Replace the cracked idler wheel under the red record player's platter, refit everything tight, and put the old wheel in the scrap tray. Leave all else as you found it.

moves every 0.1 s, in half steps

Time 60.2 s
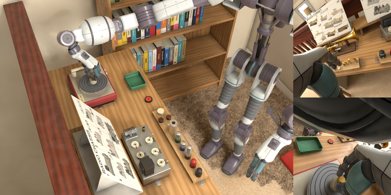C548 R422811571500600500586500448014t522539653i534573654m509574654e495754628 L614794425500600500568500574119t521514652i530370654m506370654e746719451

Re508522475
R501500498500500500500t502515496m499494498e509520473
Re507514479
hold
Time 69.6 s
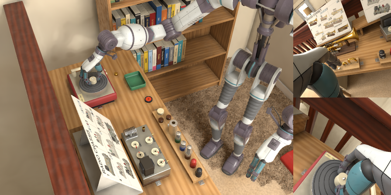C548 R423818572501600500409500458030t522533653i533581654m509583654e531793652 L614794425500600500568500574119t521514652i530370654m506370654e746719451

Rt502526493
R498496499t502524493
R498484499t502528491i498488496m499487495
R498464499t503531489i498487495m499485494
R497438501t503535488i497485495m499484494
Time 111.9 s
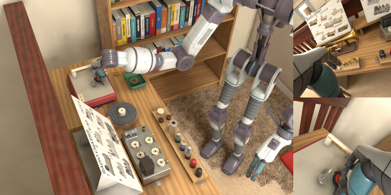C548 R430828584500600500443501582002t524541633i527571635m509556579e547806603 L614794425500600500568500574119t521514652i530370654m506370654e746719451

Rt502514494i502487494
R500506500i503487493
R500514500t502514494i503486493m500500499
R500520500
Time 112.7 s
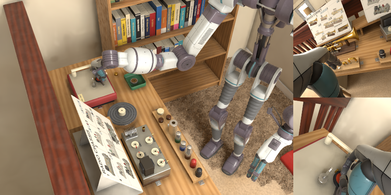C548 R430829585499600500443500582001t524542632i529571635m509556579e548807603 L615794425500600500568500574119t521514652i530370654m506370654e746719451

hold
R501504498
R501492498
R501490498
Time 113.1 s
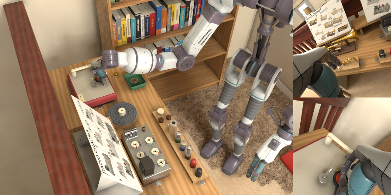C548 R430829585500600500443500582001t524543632i529571635m509556579e547807603 L614794425500600500568499574119t521514652i530370654m506370654e746719451

hold
R500494500i501485491
hold
Rt502511495i502488493
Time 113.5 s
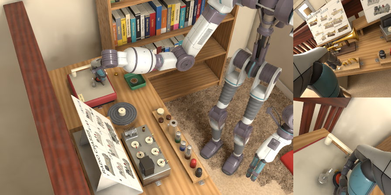C548 R429828584501600500443501582000t524543633i527571636m509556579e547807603 L614793424500600500568500574119t521514652i530370654m506370654e746719451

Rt500504498i501496498
Rt500500499i501500500
Rt500499500i501501500
Ri501501500
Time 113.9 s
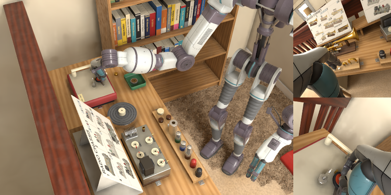C548 R429828584500600500443501582002t523542633i528573636m509556579e547806603 L614793424500600500568500574119t521514652i530370654m506370654e746719451

Rt501499500i501501500
Rt500497500i500503500
Rt500493500i499508499m500499504
Rt500490501i498510499m500500507
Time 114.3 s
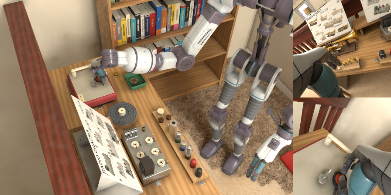C548 R430828584500600500443501582008t524538633i528577636m509555580e547806603 L614794424500600500568500574119t521514652i530370654m506370654e746719451

Rm500500507
Rt500497500m500500507
Ri499501500m500499506
R500498500m500499505
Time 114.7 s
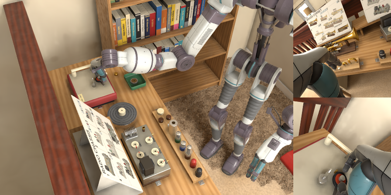C548 R430828584500600500443501582017t524532633i526584635m509554590e547806603 L614794425500600500568500574119t521514652i530370654m506370654e746719451

R500484500
R500466500m500500502
R500440500
R503424497
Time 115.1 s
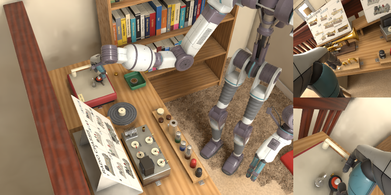C548 R430819584500600500443500582017t524532633i526584635m509554593e545805602 L614794425500600500568500574119t521514652i530370654m506370654e746719451

R513418479500494500500e480486491
R523430463501490498500e488490492
R518458472501492498500e494494492
R506484487
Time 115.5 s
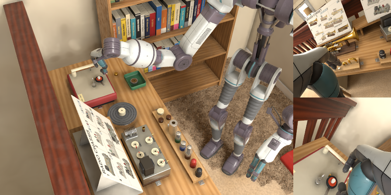C548 R433807579500600500439500579017t524532633i526584635m509554593e543803600 L614794424500600500568500574119t521514652i530370654m506370654e746719451

hold
hold
hold
hold
Rt501500502i500502503m500500501
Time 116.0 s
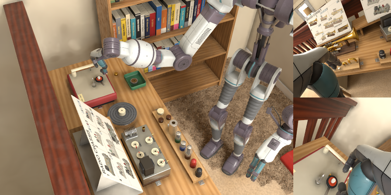C548 R433807579501600500439501579017t524532633i526584636m509554593e542803600 L614794425500600500568500574119t521514652i530370654m506370654e746719451

Rt501493510i500511512m499501514
Rt501480519i501527519m498512538
Rt501467517i506533514m499547554
Rt498465508i506529504m501571543
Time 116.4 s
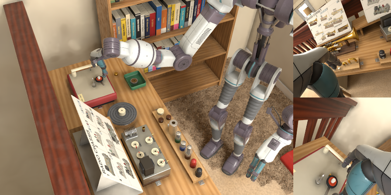C548 R433807579501600500439501579077t525504654i529618655m507584646e542803600 L614794425500600500568500574119t521514652i530370654m506370654e746719451

Rt497477500i506516499m502551520
Ri504507498m502528501
Rt498495499m501512499
hold
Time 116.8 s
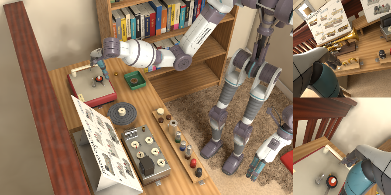C548 R433807579501600500439501579119t521486652i534625655m509628654e542803600 L614794424500600500568500574119t521514652i530370654m506370654e746719451

Ri500504499
R508500488500496500500t500505502i500500499m500494500
R522500465500490500500t500508502i500496500m500490500
R532500449500480500500t500510502i500492500m500488500
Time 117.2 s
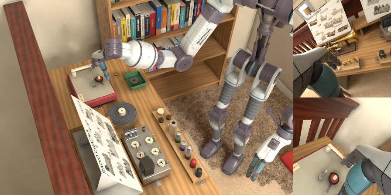C548 R436807575501600500435501576109t521492653i533619657m509622655e544804599 L614794425500600500568500574119t521514652i530370654m506370654e746719451

R533498446499470502500t500511500i500496498m500490500
R532500448500464500500t500509500i500497498m500490500
R534502450500462500500i500496499m500490500
R531500451500462500500t500503499i500493500m500489500e520514517
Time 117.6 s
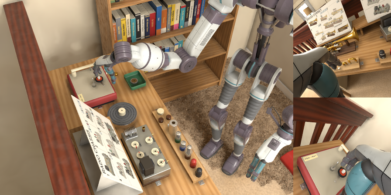C548 R443807564500600500417500556088t521502654i533613655m509608655e550807600 L614794425500600500568500574119t521514652i530370654m506370654e746719451

R532500449498464499500t500506500i500491500m500489500e517512518
R530500449498464499500t500509500i501490500m500489500
R532500449498462499500t500510500i501490500m500489500
R532502449500462500500t500509500i500489500m500495500e507508523
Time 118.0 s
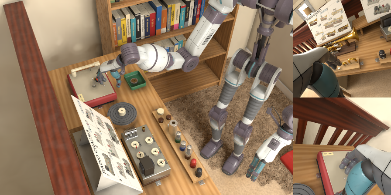C548 R449807553500600500405500532064t521513654i534600655m509594655e553809604 L614794424500600500568500574119t521514652i530370654m506370654e746719451

R532500449498464499500t500510500i500489500m500495500e499506529
R529500451498464499500t500510500i500495500m500496500
R529500451498462499500t500510500i500495500
R532500449499462497500t500502499i500496499m500497499
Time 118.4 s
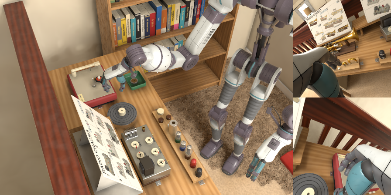C548 R456807542500600500400500506046t521524654i534591655m509590655e553810608 L614793425500600500568500574119t521514652i530370654m506370654e746719451

R532500449498462499500t501511498i499490498m500493498
R529506451498462499500t500501500i500499500m501500500
R529514453498464499500t500505500i500499500m500499500
R523528461499464497500t500497501i500503501m500503501
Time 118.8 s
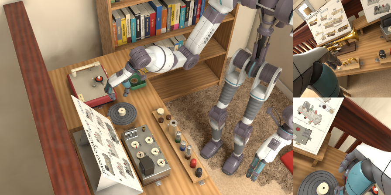C548 R463808532500600500402500479038t522529653i534587654m509587654e554811610 L614794424500600500568500574119t521514652i530370654m506370654e746719451

R518544470498462499500
R510556482498468499500t500498500i500502500
R504560493498478499500m500501500
R500548500498488499500
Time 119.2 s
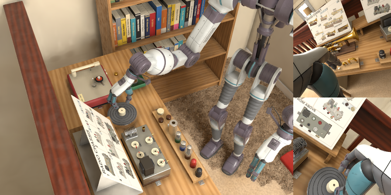C548 R465819529500600500409500459042t522527653i533589654m509589654e556812616 L614794425500600500568500574119t521514652i530370654m506370654e746719451

hold
R497506501
R500500500500500500500
hold
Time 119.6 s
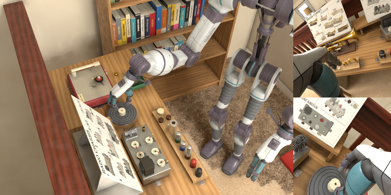C548 R465821529500600500409500458042t522527653i533589654m509589654e557813618 L614794424500600500568500574119t521514652i530370654m506370654e746719451

R500512500
R497532501
R498546499
R498546499
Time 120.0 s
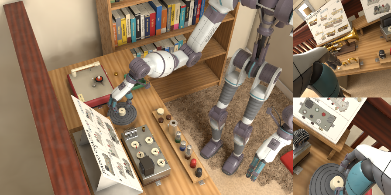C548 R464828529501600500409501458042t522527653i533589654m509589654e559814619 L614794425500600500568500574119t521514652i530370654m506370654e746719451

R498540499
R500536500
R502526501
hold
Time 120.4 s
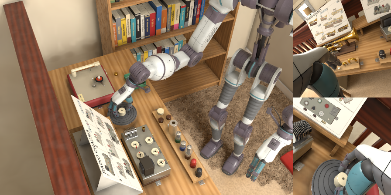C548 R464834529501600500409501459042t522527653i533589654m509589654e561815620 L614794425500600500568500574119t521514652i530370654m506370654e746719451

hold
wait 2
Rt500503500i500497500m500497500
Rt500505500i500496500m500495500
Ri500496500
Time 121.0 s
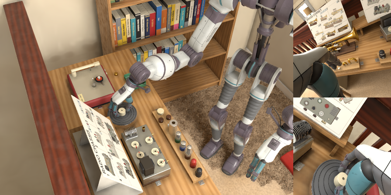C548 R464834529500600500409500459037t522529653i533587654m509586654e561815620 L614794425500600500568500574119t521514652i530370654m506370654e746719451

Rt500504500i500496500m500495500
Rt500499500i500496500m500495500
Ri500496500m500501500
Rt501512497i499496499m500495498
Rt502527493i499491497m499490496
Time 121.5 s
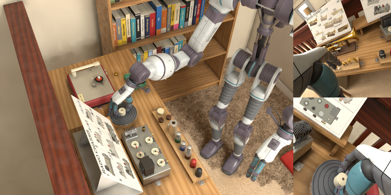C548 R464834529500600500409500459033t522530653i534583655m509584655e561815620 L614794424500600500568500574119t521514652i530370654m506370654e746719451

R500500500t502528492i499490497m499488496
Rt502523493m499489496
R498490499t502523494m500488496
R498476499
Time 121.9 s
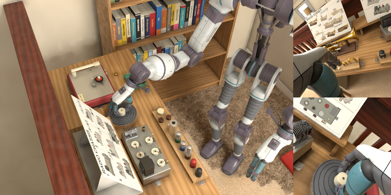C548 R464834529500600500409500458029t522534653i534583654m509583654e561815620 L614794425500600500568500574119t521514652i530370654m506370654e746719451

R500452500t502525493i498489497m500487496
R500428500t502528491i498487496m499485494
R502408501t502531490i498485496m499483494
R500396500t503533488i498484495m499483493
